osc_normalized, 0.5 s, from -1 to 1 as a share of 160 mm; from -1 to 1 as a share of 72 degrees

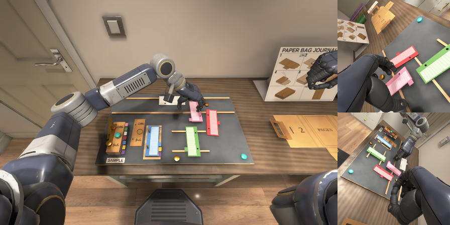R 418 -460 1173, 1 1 -100, 9 100 1, 0, tips 17 40 106, 20 51 108, 6 44 68, -10 41 61, -22 40 55. L 476 -92 1001, 6 1 -100, 6 100 1, 64, tips 15 -7 125, 24 -87 126, 6 -87 125, -10 -40 66, -21 -39 59. Base. Head 0 54. Camera 107 -2 1478, 58 0 -81, 0 -100 0

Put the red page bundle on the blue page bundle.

[-0.004, -0.009, 0.006, 0.000, 0.001, 0.003, 1.00, 0.000, 0.000, 0.000, 0.000, 0.000, 0.000, 0.000, 0.000, 0.000, 0.000, 0.000, 0.000, 0.000, 0.000, 0.000, 0.060, -0.694, -0.237, -0.004, -0.016, -0.035, -0.35, 0.000, 0.000, 0.000, 0.000, 0.000, 0.000, 0.000, 0.000, 0.000, 0.000, 0.000, 0.000, 0.000, 0.000, 0.000, 0.000, 0.000, 0.000, 0.000, 0.000]
